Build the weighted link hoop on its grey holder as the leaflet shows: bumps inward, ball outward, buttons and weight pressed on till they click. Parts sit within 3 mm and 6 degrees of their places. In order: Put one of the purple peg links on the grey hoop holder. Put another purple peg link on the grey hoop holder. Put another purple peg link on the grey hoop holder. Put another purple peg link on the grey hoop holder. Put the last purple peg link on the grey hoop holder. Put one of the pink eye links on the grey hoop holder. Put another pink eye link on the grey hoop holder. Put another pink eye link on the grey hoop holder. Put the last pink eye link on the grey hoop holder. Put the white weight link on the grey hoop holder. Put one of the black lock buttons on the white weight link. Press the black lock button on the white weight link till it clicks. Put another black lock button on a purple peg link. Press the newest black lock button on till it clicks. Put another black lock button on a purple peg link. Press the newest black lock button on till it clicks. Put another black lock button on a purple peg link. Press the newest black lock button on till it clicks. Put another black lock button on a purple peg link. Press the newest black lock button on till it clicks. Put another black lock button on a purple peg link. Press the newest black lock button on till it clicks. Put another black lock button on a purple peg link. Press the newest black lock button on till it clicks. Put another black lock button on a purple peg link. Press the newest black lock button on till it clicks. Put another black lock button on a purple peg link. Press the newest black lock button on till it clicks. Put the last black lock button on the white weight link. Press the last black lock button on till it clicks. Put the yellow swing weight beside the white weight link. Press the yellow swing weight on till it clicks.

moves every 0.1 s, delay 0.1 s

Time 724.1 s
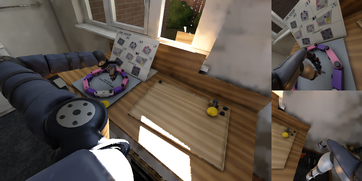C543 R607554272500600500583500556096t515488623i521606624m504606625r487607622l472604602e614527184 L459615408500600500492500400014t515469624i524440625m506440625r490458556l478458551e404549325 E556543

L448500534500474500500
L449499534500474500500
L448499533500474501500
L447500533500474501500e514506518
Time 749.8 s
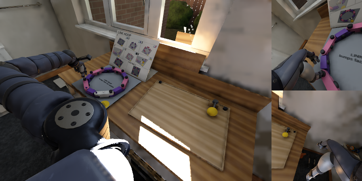C543 R607554272500600500583500555096t515488623i521606624m504606625r487607622l472604602e614527184 L408619419501600500523500403032t515477624i524430626m506430626r490460566l479460559e400550319 E556543

hold
hold
hold
Lt500499501
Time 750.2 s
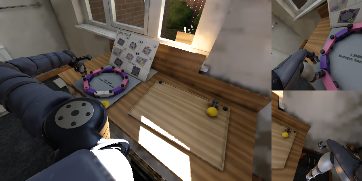C543 R607554272500600500583500555096t515488623i521606624m504606625r487607622l472604602e614527184 L408619419501600500523500403031t515476624i524430626m506430626r490460566l479460559e400550319 E556543

hold
hold
hold
L499504500
L499507500
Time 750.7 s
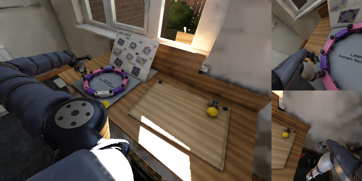C543 R607554272500600500583500556096t515488623i521606624m504606625r487607622l472604602e614527184 L408619419501600500523500403031t515476625i524430626m506430626r490460566l479460559e400550319 E556543

L500508500
L500510501t500501500
L499510501
L499509501
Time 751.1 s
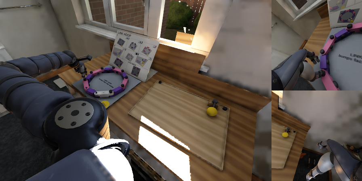C543 R607554272500600500583500556096t515488623i521606624m504606625r487607622l472604602e613527185 L408619420501600500523500403030t514475624i524430626m506430626r490460566l479460559e400550320 E556543

L499505501t501502500
L499502501
L499501500
hold
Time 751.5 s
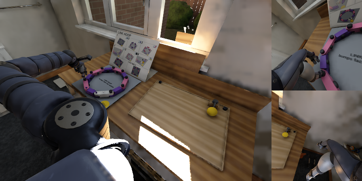C543 R607554272500600500583500555096t515488623i521606624m504606625r487607622l472604602e614527184 L408619419501600499523499403031t515476624i524430626m506430626r490460566l479460559e401550319 E556543

Lt501502501
hold
hold
hold
L500498500
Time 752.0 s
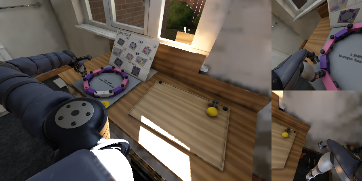C543 R607554272500600500583500555096t515488623i521606624m504606625r487607622l472604602e614527184 L408619419501600500523500403031t515476624i524430626m506430626r490460566l479460559e400550319 E556543

L500495498
L503495490t500501500
L506498481t499499500
L504502485
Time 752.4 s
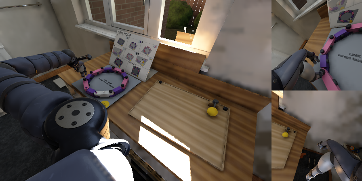C543 R607554272500600500583500556096t515488623i521606624m504606625r487607622l472604602e614527184 L410618415500600500523500403032t515477625i524430626m506430626r490460566l479460559e399548315 E556543

L502506494
L501511500
L500511501e501505503
L500506501e500506501
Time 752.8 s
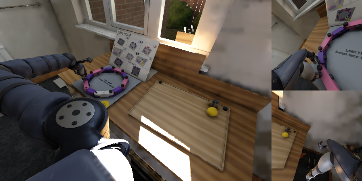C543 R607554272500600500583500556096t515488623i521606624m504606625r487607622l472604602e614527184 L410621414500600500523500403031t515477625i524430626m506430626r490460566l479460559e398548314 E556543

L500502499
hold
hold
Lt500494500i500505500m500505500
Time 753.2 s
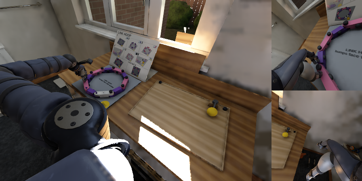C543 R607555272500600500583500555096t515488623i521606624m504606625r487607622l472604602e614527184 L410622414500600500523500403031t515476625i524430626m506430626r490460566l479460559e398550315 E556543

L500501500
Lt500493500i500506500m500506500
Lt500494500i500506500m500506500
Lt500499500i500506500m500506500
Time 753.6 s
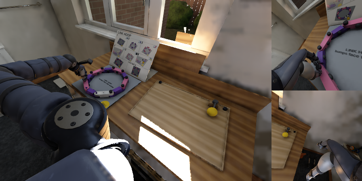C543 R607555272500600500583500555096t515488623i521606624m504606625r487607622l472604602e614527184 L410623414500600500523500403019t515471625i524436626m506436626r490460566l479460559e398550315 E556543

Li500506500m500503500
Lt500496499i500502500m500502499
Lt501490498i499502499m500503499r500500499
Lt501485496i499503498m500505498r500500497l500500498
Lt501484495i499505498m500506497
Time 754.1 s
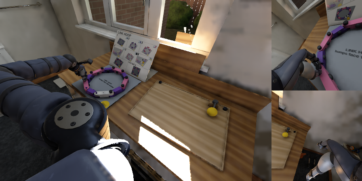C543 R607555272500600500583500555096t515488623i521606624m504606625r487607622l472604602e614527184 L410623414500600500523500403015t515470625i524440626m506439626r490460566l479460559e398550315 E556543

Lt501486496i499506498m500507497r500500497l501500497
Lr500500497
Lr500500497l501499498
Lr500500497l500500498
hold
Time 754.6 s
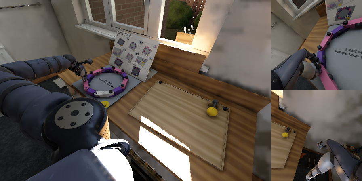C543 R607555272500600500583500556096t515488623i521606624m504606625r487607622l472604602e614527184 L410623414500600500523500403014t515469625i524440625m506439626r490460560l479460555e398550315 E556543

L500498500r500499497l500500498
L500497500
hold
L500498500r499499498l500499499
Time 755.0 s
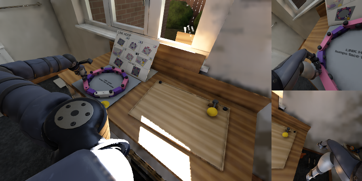C543 R607555272500600500583500556096t515488623i521606624m504606625r487607622l472604602e614527184 L410622414500600500523500403014t515469625i524440625m506439626r491459558l479460553e398550315 E556543

hold
hold
Lr500498499l500499499
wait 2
L500501500t501493498i499503499m500504498
L500502500t500501500i500501500m500501500r500501500
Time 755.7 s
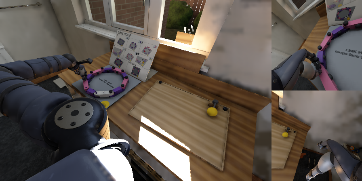C543 R607555272500600500583500556096t515488623i521606624m504606625r487607622l472604602e614527184 L410622414500600500523500403014t515469625i524440625m506439626r490457556l478458551e398550315 E556543

Lt500501500i500498500m500498500
L500497500t500502500i500497500m500497500
L500488500t500503500i500496500m500496500
L503482499500501500500t500507500i500492500m500493500r500501502l500501501
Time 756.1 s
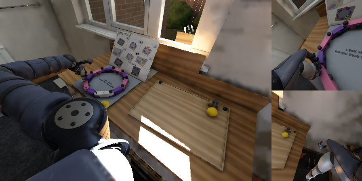C543 R607555272500600500583500556096t515488623i521606624m504606625r487607622l472604602e614527184 L410622414500600500523500403019t515471625i524438626m506437626r490458556l478458551e398550315 E556543

L519485494500508500500t500511500i500487500m500488500r500501503l501503503
L537492490500515500500r500501507l501502505
L551497488500520500500t500504499m500495499l501502504
L559499487500522500500r500501504l500500505
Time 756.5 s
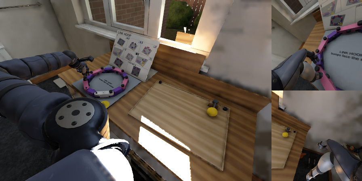C543 R607555272500600500583500555096t515488623i521606624m504606625r487607622l472604602e614527184 L421616411500600500508500400042t515482625i524425626m507424626r490460561l479461555e398548313 E556543

L562500488500522500500r500500502e503503507
L563500490500521500500r500500502l500500502e506504513
L563500492499520500500r500500502e509502518
L564500493499520500500e512504523
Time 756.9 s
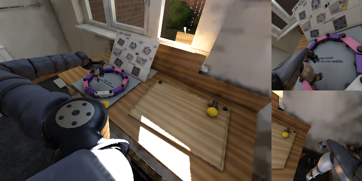C543 R607554272500600500583500555096t515488623i521606624m504606625r487607622l472604602e614527184 L447616406500600500477500403043t515482624i524424626m507424625r490460565l478461559e400548318 E556543

L564500495500519499500l500500501
L563499498500517499500
L563501499500516500500
L563500502500515500500
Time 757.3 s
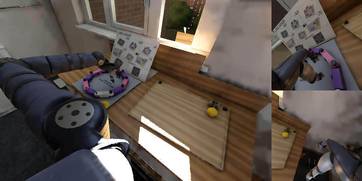C543 R607555272500600500583500556096t515488623i521606624m504606625r487607622l472604602e614527184 L471616404500600500454500411043t515482624i524424626m507424625r490460566l478461560e405550326 E556543

L563500504500514500500
L563500505500512499500
L563499507500511499500
L563499509500510500500
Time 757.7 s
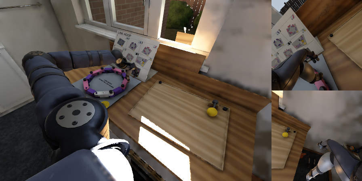C543 R607555272500600500583500555096t515488623i521606624m504606625r487607622l472604602e614527184 L501617406500600499435500424043t515482624i524424626m507424625r490460566l478461560e423552345 E556543

L563500512500509500500
L562501513501508500500
L560505515501507500500
L555511514501506500500
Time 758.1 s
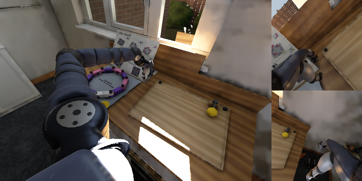C543 R607555272500600500583500555096t515488623i521606624m504606625r487607622l472604602e614527184 L524617410499600499427499432043t515482624i524424626m507424625r490460566l478461560e439555354 E556543

L537517510e538504512
L518519506501501499500e520502505
L504511503e506504501
L499505500e502503501
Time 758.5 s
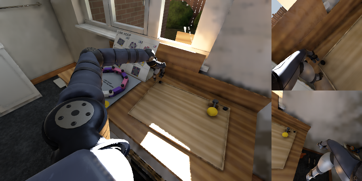C543 R607554272500600500583500555096t515488623i521606624m504606625r487607622l472604602e613527184 L541622414499600500423499436043t515482624i524424626m507424625r490460566l478461560e455557359 E556543

hold
L500500500500500500500
hold
hold
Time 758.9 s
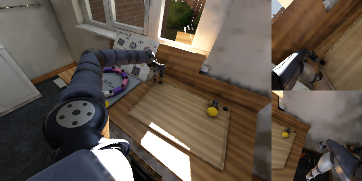C543 R607554272500600500583500555096t515488623i521606624m504606625r487607622l472604602e614527184 L541624414500600500423500436043t515482624i524424626m507424625r490460566l478461560e456558359 E556543

hold
L500507501
L500514501
L500514500
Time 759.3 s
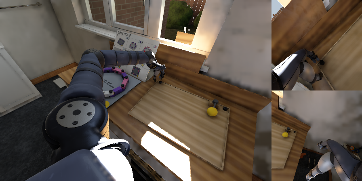C543 R607554272500600500583500555096t515488623i521606624m504606625r487607622l472604602e614527184 L542626415500600500423500436043t515482624i524424626m507424625r490460566l478461560e456558360 E556543

L500508499
L498504496
L496502493
L495502491500500500500
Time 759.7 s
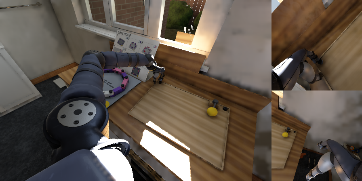C543 R607554272500600500583500556096t515488623i521606624m504606625r487607622l472604602e614527184 L541629414500600500423500436043t515482624i524423626m507424625r490460566l478461560e456559360 E556543

L494502491i500501500
L494502491
L494501492i499502499
L496499495
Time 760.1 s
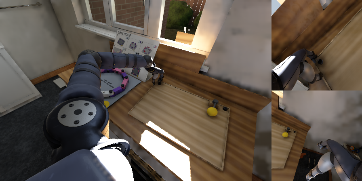C543 R607554272500600500583500556096t515488623i521606624m504606625r487607622l472604602e614527184 L539629410501600500423501436043t515482624i524424625m507424625r490460566l478461560e452559359 E556543

L498496498i500502500
L500487499i500500501
L500482500
L500486500i500499500
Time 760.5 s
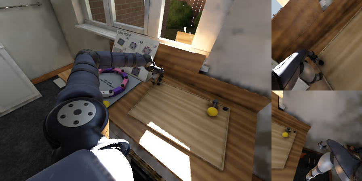C543 R607554272500600500583500555096t515488623i521606624m504606625r487607622l472604602e614527184 L538624409500600500423500436042t515482624i523425626m507424625r490460566l478461560e450558358 E556543

hold
hold
hold
hold
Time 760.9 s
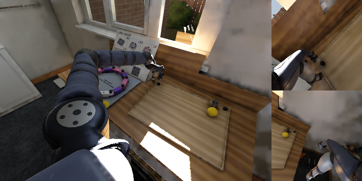C543 R607554272500600500583500556096t515488623i521606624m504606625r487607622l472604602e614527184 L538623409500600500423500436043t515482624i523424625m507424625r490460566l478461560e450557358 E556543

hold
L505503501
L511506502
L513508503
L511507502
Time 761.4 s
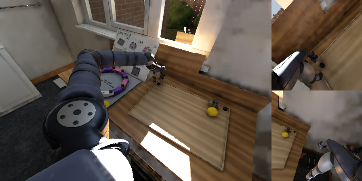C543 R607554272500600500583500555096t515488623i521606624m504606625r487607622l472604602e614527184 L541625410500600500423500436043t515482624i523424625m507424625r490460566l478461560e452558359 E556543

L506504501
hold
hold
hold
hold
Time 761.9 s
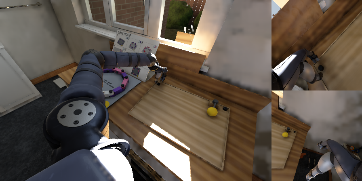C543 R607554272500600500583500556096t515488623i521606624m504606625r487607622l472604602e614527184 L544626410500600500423500436043t515482624i523424625m507424625r490460566l478461560e456559359 E556543

L499508501500499500500t500496500i500505500m500504500
L499515502
L500514501t500496500i500505500m500504500
L500508500t500496500i500505500m500504500
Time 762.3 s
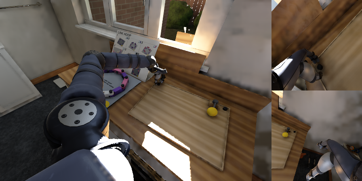C543 R607554272500600500583500556096t515488623i521606624m504606625r487607622l472604602e614527184 L543630411500600500423500436035t515479624i523429625m506428625r490460566l478461560e456560359 E556543

L500504499i500505500m500504500
Lt500497500i500505500m500504500
Lt500496500i500505500m500504500
Li500505500m500504500
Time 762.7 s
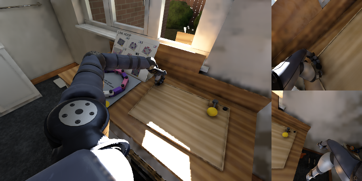C543 R607554272500600500583500555096t515488623i521606624m504606625r487607622l472604602e614527184 L543632411500600500423500436027t514476624i523435625m506433625r490460566l478461560e457560360 E556543

Lt501495500i500505500m500504500
Lt500495500i500505500m500504500
Lt500495500i500505500m500504500
Lt500494500m500505500
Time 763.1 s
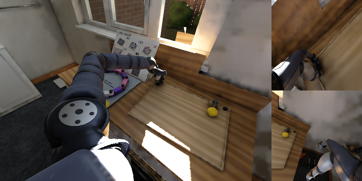C543 R607554272500600500583500556096t515488623i521606624m504606625r487607622l472604602e614527184 L543631411500600500423500436019t515473625i524440626m506438625r490460566l478461560e457560360 E556543

Lt500499499i500500499m500505500
Lm500502500
L500498500t501492498i499505499m500501499l501500499
L500492500t501487498i499507499m500502499r500499498l501500498
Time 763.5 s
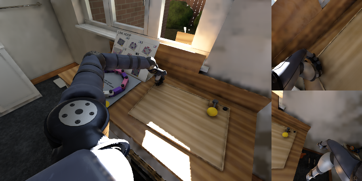C543 R607554272500600500583500555096t515488623i521606624m504606625r487607622l472604602e614527184 L543632411500600500423500436017t515473624i524441625m507441625r490460566l478461560e457560360 E556543

L500483500t501486497i499507498m499504498r500500497l501500497
L500479500i499507498r500500497
L500485500t502489497m500506497r500500497l501500497
L500494500r500500497
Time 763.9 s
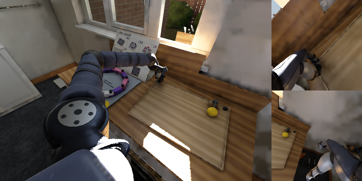C543 R607554272500600500583500555096t515488623i521606624m504606625r487607622l472604602e614527184 L543625411500600500423500436014t514470624i524442626m506440625r490460563l479461557e455559359 E556543

L500499500t502488497i498507497r500500497l500500498
Lr500500497l500500498
Lm499505498l500500498
Lt502487497r499499498l500499498
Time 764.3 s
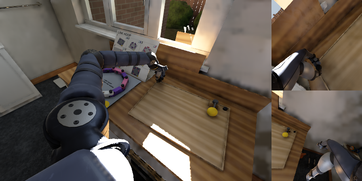C543 R607554272500600500583500556096t515488623i521606624m504606625r487607622l472604602e614527184 L543624411500600500423500436014t514471625i524443625m507441625r491460559l479461554e455559359 E556543

hold
hold
L497489499i499507498r500499499l500499499
L491479495
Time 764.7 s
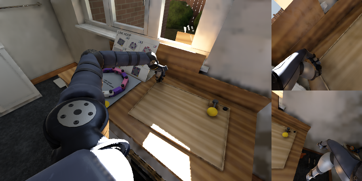C543 R607554272500600500583500556096t515488623i521606624m504606625r487607622l472604602e614527184 L543624411500600500423500436014t515470625i524442625m506441625r490459558l479460552e455559359 E556543

L473477487500498500500
L455483480500497500500r500499499l500499499
L444490477500497500500
L441497477499497500500
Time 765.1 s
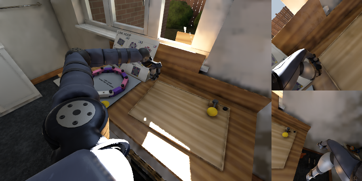C543 R607554272500600500583500556096t515488623i521606624m504606625r487607622l472604602e614527184 L527615404500600501426501433014t515470625i524442626m506441625r490458556l478458551e437555353 E556543

L440499479499497500500
L439500480499497501500e450494465
L438499482500497501500e453497461
L438500484499497500500
